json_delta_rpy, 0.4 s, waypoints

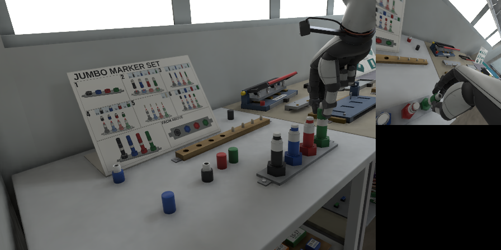R 501 -23 962, 0 0 -100, 84 -54 0, 17, tips 21 48 176, 34 86 178, 9 86 177, -14 61 79, -31 60 72. Base. Camera 60 553 1167, 87 -37 -32, -42 -90 -10

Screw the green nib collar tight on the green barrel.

{"arm": {"position": {"x": 1.7, "y": 0.4, "z": -0.4}, "rotation": {"roll": -0.6, "pitch": 0.3, "yaw": -37.6}, "grip": 0.02, "thumb": {"thumb_x": 2.5, "thumb_y": 18.5, "thumb_z": -5.9}, "index": {"index_x": -2.0, "index_y": -11.0, "index_z": -3.9}, "middle": {"middle_x": -0.5, "middle_y": -6.9, "middle_z": -3.1}, "ring": {"ring_x": -0.4, "ring_y": -0.3, "ring_z": 0.1}, "little": {"little_x": 0.7, "little_y": -0.3, "little_z": 0.5}}, "base": {"forward": 0.1, "left": 0.1, "turn_left": 0.0}}
